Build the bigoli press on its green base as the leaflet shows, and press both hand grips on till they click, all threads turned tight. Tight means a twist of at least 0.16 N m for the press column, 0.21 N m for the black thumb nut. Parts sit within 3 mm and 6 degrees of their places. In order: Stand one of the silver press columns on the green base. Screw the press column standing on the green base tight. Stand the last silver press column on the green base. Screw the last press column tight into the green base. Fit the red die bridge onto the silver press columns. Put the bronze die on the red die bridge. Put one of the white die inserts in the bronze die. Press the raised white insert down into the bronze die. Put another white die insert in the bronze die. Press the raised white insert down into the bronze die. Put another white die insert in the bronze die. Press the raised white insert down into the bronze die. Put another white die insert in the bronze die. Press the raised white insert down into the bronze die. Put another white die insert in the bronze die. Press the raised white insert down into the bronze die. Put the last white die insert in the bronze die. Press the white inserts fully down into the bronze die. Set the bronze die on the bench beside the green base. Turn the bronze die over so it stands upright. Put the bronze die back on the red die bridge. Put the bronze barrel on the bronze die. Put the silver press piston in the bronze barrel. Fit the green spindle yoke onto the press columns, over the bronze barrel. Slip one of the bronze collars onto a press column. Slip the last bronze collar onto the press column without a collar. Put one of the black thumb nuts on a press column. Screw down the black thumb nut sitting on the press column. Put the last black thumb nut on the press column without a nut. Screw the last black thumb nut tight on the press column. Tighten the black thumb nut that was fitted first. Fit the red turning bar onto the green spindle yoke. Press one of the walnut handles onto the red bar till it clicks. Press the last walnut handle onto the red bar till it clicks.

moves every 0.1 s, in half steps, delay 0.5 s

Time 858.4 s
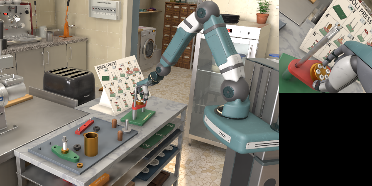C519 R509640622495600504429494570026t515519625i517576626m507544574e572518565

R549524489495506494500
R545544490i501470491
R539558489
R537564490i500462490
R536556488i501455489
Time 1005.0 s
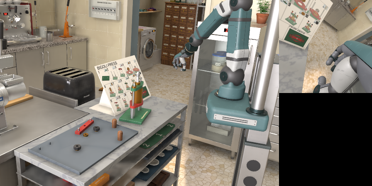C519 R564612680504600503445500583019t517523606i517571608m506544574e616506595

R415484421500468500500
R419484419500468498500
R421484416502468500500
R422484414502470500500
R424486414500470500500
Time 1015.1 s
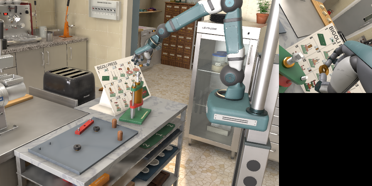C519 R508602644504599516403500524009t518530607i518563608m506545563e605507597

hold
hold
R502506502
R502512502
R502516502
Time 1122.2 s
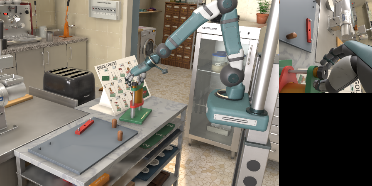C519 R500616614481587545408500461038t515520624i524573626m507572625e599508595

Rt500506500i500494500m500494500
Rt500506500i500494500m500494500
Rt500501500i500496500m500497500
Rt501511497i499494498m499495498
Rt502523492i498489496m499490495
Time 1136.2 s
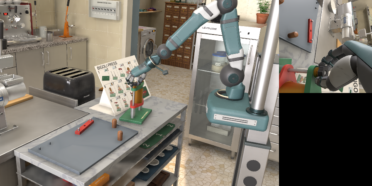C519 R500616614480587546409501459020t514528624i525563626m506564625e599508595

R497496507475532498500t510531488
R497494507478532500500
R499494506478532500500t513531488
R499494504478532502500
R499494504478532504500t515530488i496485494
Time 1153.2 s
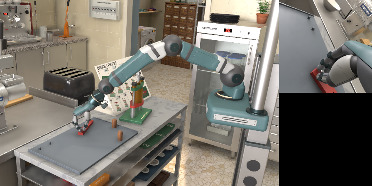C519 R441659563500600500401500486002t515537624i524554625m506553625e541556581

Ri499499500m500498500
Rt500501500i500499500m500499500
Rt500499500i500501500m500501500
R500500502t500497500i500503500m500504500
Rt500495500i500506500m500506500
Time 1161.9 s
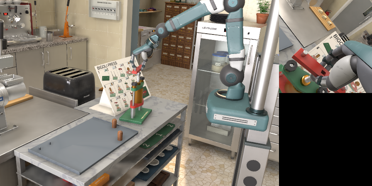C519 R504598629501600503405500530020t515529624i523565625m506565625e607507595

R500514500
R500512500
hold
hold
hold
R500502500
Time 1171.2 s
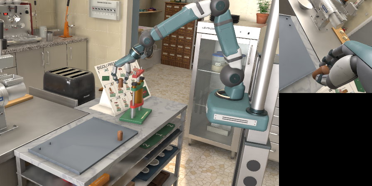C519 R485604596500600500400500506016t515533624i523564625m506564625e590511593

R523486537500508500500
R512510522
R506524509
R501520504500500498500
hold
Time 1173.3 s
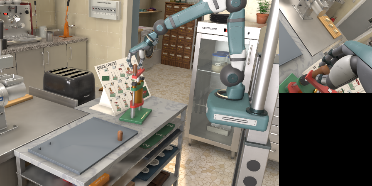C519 R500593615500600500403500523016t515533624i524564625m506564625e608507594

R500516500t503528488i498485495m500486494
R500518500
R502516500
R502514502
R502516502
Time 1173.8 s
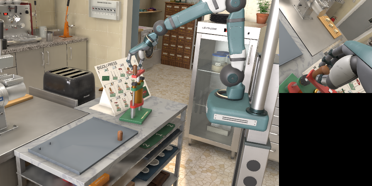C519 R500594615500600500403500522016t515533624i524564625m506564624e608507594

R502516502
hold
R502514502
hold
R502512502
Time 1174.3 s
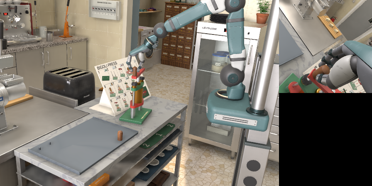C519 R500597615500600500403499522014t515534624i525563625m506564624e607507594

R500508502
R500502502
R500498502
R498496502t502520493i497488496m500489496
R498496502t501507498i499496499m500496499
Rt500499500i500501500m500501500
Rt500497500i500503500m500503500
Rt500496500i500505500m500505500
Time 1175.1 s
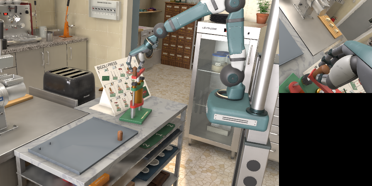C519 R500597615500600500403500522014t516534624i525563625m506564624e607507594

Rt500491500i499508500m500508500
Rt500491500i499505500m500506500
Rt500494500m500502500
hold
hold
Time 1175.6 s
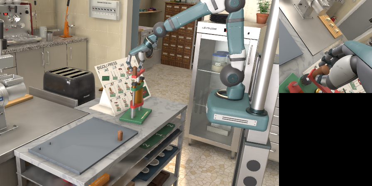C519 R500596615500600500403500523019t516531624i525565625m506566625e607507594

R500484500
R500466498
R500462488500498500500
R496468476500494500500
R489496461500490500500
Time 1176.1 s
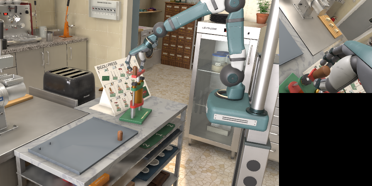C519 R500596615500600500403500522034t515522624i524571625m506572625e607507594

R487530447500486500500
R485554436500484500500
R484564428500484500500
R483568424498484500500
R483570424498484500500
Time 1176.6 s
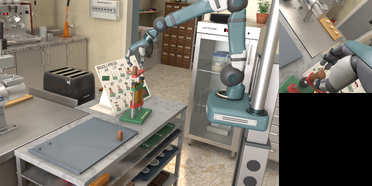C519 R500589612500600500402500520034t515522624i524571625m506572625e610507593

R483568426500482502500
R485568423500482502500
R485568423498484500500
R485568423498484500500
R483568424500484500500
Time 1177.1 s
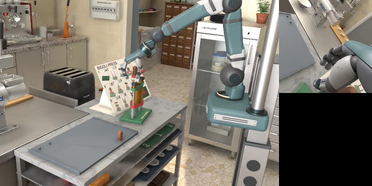C519 R495602596500600500400500506034t515522624i524571625m506572625e602508592

R485568425500486500500
R485568425498486500500
R485568425498486502500
R487568435498488502500
R490564451500490500500
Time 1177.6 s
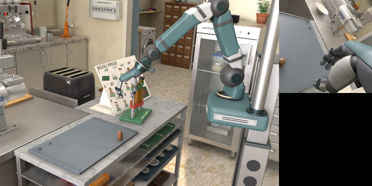C519 R491621576500600500400500490034t515522624i524571625m506572625e587512589

R495550472
R500536490
R502518498
hold
R500500500
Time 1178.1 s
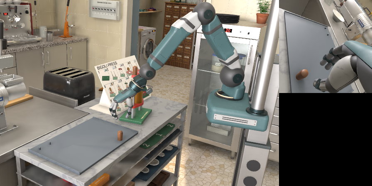C519 R487640557500600500403500477034t515522624i524571625m506572625e571521580

hold
R500502500
R500512500
R500522500
R500530502
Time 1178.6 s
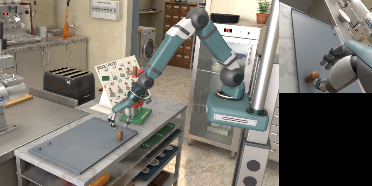C519 R486648554500600500403500475034t515522624i524571625m506572625e565526578

R500534502
R500530500
R500522500
R502512500
hold
hold
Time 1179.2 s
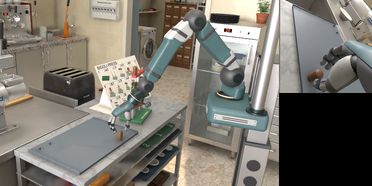C519 R486654554500600500403500475034t515522624i524571625m506572625e562528577

Rt500504500i500496500m500496500
hold
Rt500504500i500496500m500496500
Rt500504500i500496500m500496500
Ri500496500m500496500
Rt499503500i500496500m500496500
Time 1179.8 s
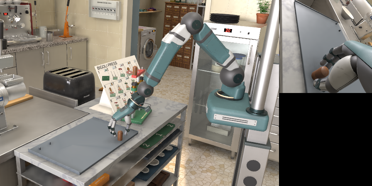C519 R486658554500600500403500475034t515522624i524571625m506571625e559531576

Rt499503500i500496500m500496500
Rt500504500i500496500m500496500
Rt500499500i500498500m500501500
Rt501506498i499498499m500498499
Rt501514496i498495498m500495498
Rt502519494i498493497m500492497
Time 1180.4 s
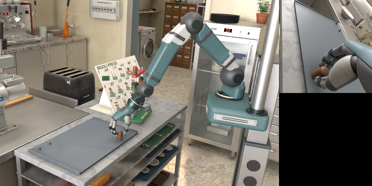C519 R486658554500600500403500475021t516528624i524564625m506564625e559531576

Ri499492498
Ri499491497m500492497
Rt501516495
hold
hold
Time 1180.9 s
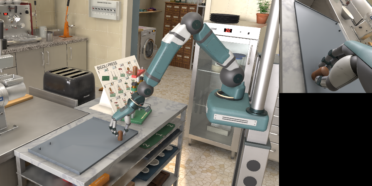C519 R486658554500600500403500475018t515530624i524562625m506563625e559531576

R500482500
R500460500
R500432502
R500412502
R500400500
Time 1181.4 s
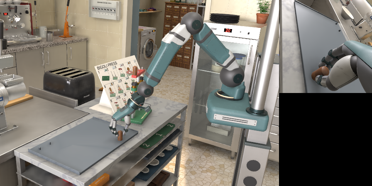C519 R486658554500600500403500475016t515531624i524562625m507563625e559531576

R500396500
R500394500
R500394500
R500394500
R500396502
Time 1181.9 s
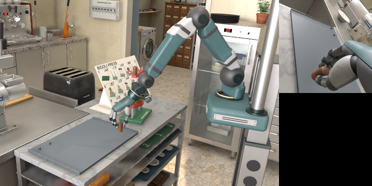C519 R486644554500600500403500475016t515531624i524562625m507563625e568524578

R502396514500502500500
R507402531500506500500
R513418555500512500500
R519434574500514500500
R521454590500518500500
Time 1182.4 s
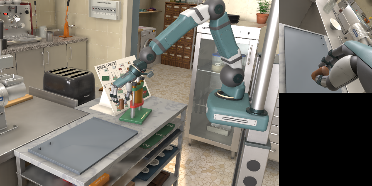C519 R486616554500600500403500475016t515531624i524562625m507563625e584514583

R523470600500520500500
R524478603500522498500
R524478605500522498500
R526478605502522500500
R525478607502524500500
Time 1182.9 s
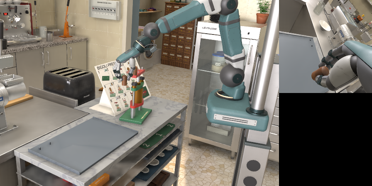C519 R489591564500600500402500482016t515531624i524562625m507563625e599508588

R525480607500524500500
R525480607502524500500
R527478609502526500500
R527478609500526498500
R525478607502526498500
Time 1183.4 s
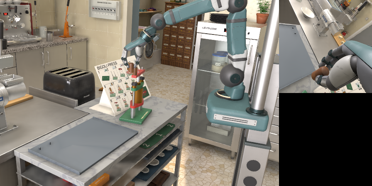C519 R496584591500600500400500503016t515531624i524562625m507563625e610507592

R525484607502524500500
R526498603502524500500
R524518595502522500500
R516546572502516500500
R512566547502510500500
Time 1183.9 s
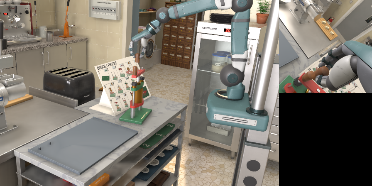C519 R503578618500600499404500527016t515531624i524562625m507563625e615506592

R506560525
R504542510t502516495m499491496
R503522504
R500506502
hold
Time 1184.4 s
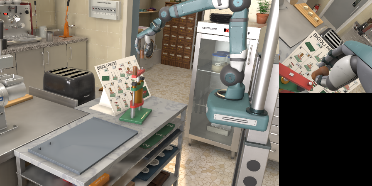C519 R508580642500600499411500545016t515531624i524562625m507563625e613506594

hold
R502506498
R502514498
R502516498
R500516498
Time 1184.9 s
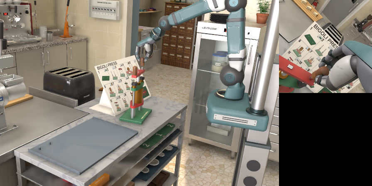C519 R509590645500600500412500547016t515531624i524562625m506562625e610507596

hold
R500502500500500500500
R500500500
hold
R500502500t501519494i498490497m500490496
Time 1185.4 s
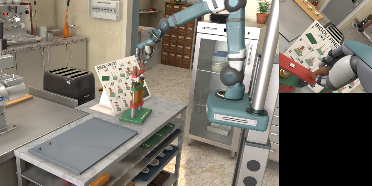C519 R509592644500600500412500547016t515531624i524562625m506562625e609507596

R500508500t502527490i498487495m499487494
R500516500t503528489i498486495m499486494
R500520500
R500518500
R502514498
R502516498
R502516498
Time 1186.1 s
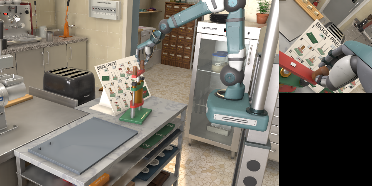C519 R509594644500600500412500547016t515531624i524562625m506562624e609507596

hold
Rm500484493
hold
R500512498
R498504498
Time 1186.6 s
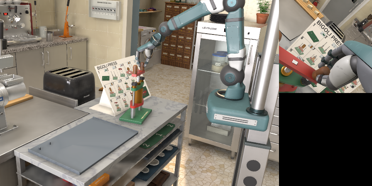C519 R510597645499600500412499547014t515532623i525560624m505563625e608507597

R498496498t502520493i497490497m501488495
R498494498t501507498i499497499m500496498
Rt500499500i500501500m500501500
Rt500497500i500503500m499503500
Rt500496500i500505500m500505500
Rt500492500i500509500m501508500
Ri499508500m501506500
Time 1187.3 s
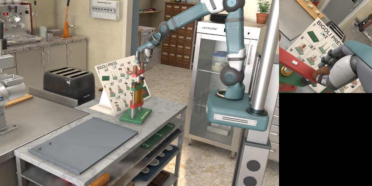C519 R509596644500600500412500547014t515532624i525561625m505563625e608507597

Rm501503500
Rm501500500
Rt501500501
hold
hold
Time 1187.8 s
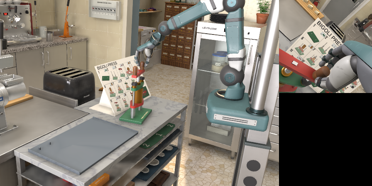C519 R509596644500600500412500547029t514525624i525568625m505570625e608507597

R500484500
R500466500t500494500i500506501m500506501
R504444499t500482500i500518501m500518501
R510428496m500517500
R526420487
R543422478
R551432475
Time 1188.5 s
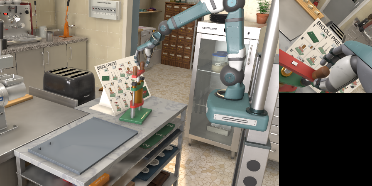C519 R509595644500600500412500547034t515523625i524572625m506571625e608507596

R547442478
R534458484
R521474490
hold
R502498500
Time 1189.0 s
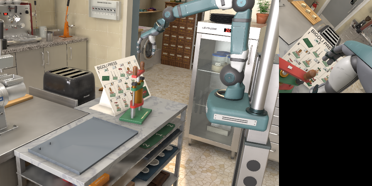C519 R515576642500600500412500547069t515505625i524589626m506589625e619506591

hold
hold
hold
hold
hold
